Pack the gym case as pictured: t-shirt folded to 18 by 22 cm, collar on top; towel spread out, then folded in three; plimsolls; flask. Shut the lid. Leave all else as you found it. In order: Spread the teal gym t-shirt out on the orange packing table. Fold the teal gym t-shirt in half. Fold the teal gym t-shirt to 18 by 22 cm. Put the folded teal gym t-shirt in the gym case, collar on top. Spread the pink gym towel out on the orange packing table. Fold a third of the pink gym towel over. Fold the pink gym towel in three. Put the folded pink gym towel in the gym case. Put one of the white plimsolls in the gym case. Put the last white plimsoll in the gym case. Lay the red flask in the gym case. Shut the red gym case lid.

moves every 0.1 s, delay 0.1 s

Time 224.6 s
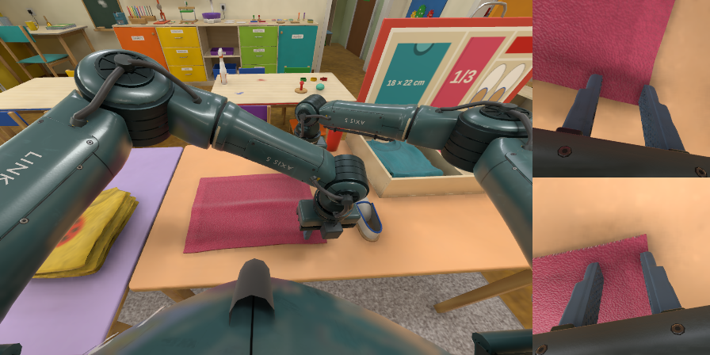C544 R528607358500600500600500506037e584539309 L531607307499599511600500507037e463523305 E497545

R500501500
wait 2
R500501500 L500501500
R500502500 L500502500
R500503500 L500503500
R500503500 L500503501
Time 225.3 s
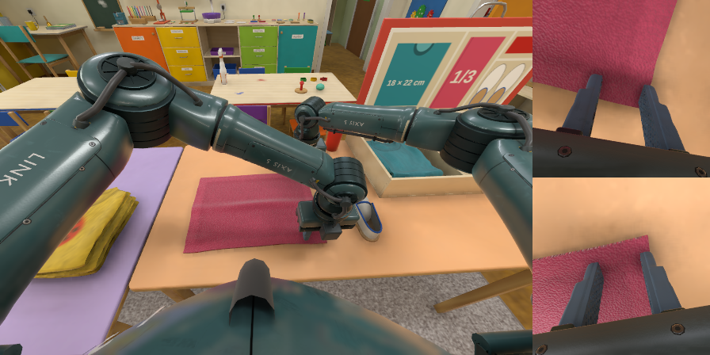C544 R528608358500600500600500506037e584540309 L531608307499599511600500507037e463523305 E497545

R500503500 L500503501
R500503500500500500497 L500503500500500500497
R500504500 L500503500500500500496
L500503500
L500503500500500500503
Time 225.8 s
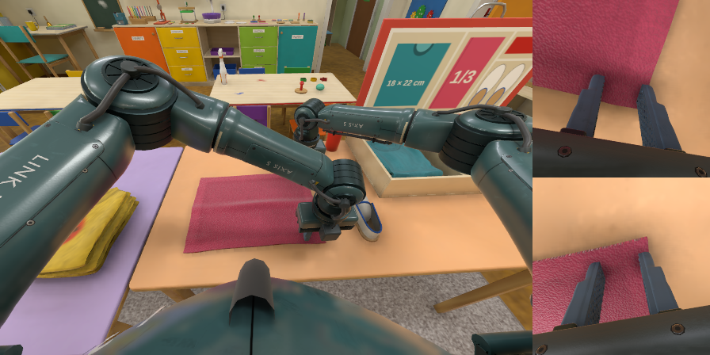C544 R528609358500600500600500506034e584541309 L531609308499599511600500507033e463524305 E497545

hold
R500504500500500500496 L499503500500501500497
R498504500 L497503500
R497503500500500500494 L496503500499500500492
R496503499 L496503500
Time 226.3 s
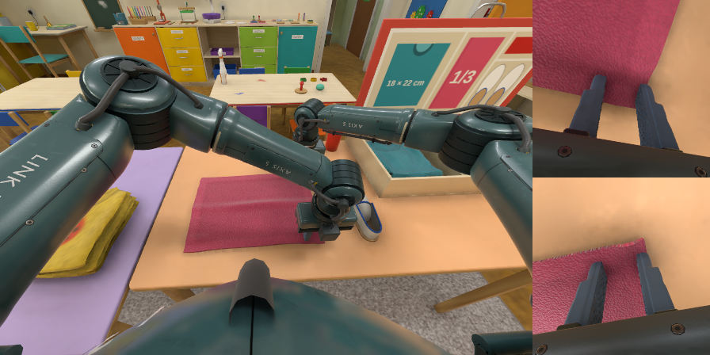C544 R527609359500600501600500506026e584541309 L531609308500599511600500506026e463524305 E497545

R497504499499500500494 L496503500500500500494
R496504499 L496503500
R496503500500500500493 L496503500500500501494
R496503499500500500500 L495503500
R496504499500500500493 L495504500500500500493
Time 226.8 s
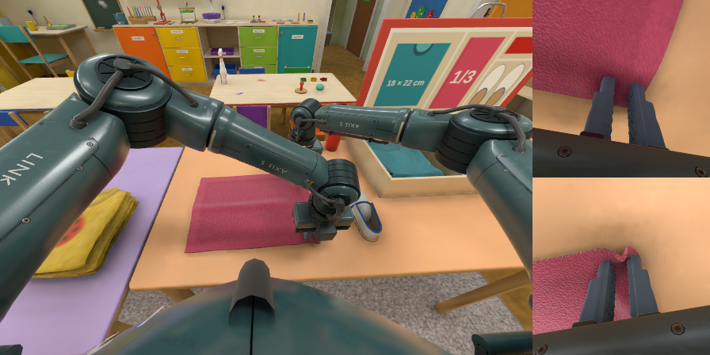C544 R526609358500600501600500506013e582541310 L529609308499599511600500506014e461524306 E497545

R495504499499500500493 L494503500500500500493
R496503500 L495503500500500500495
L497504500500500501495
R498504500
R499504500500500500490 L499503499
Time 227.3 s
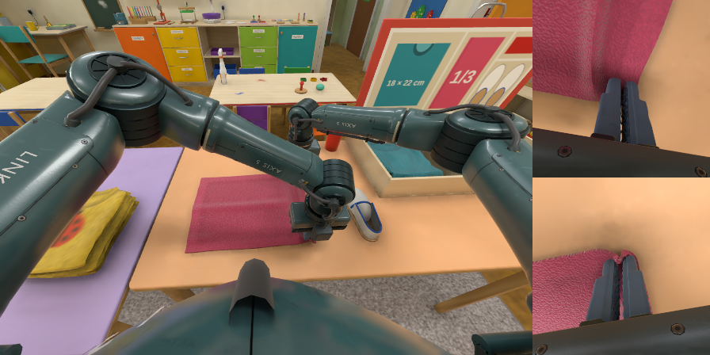C544 R524609358500600500600500506005e581541310 L528609308499599511600500506004e460523306 E497545

hold
R500503500 L499503499499500500490
hold
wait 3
R500502500 L499502500
R500500500 L499501500
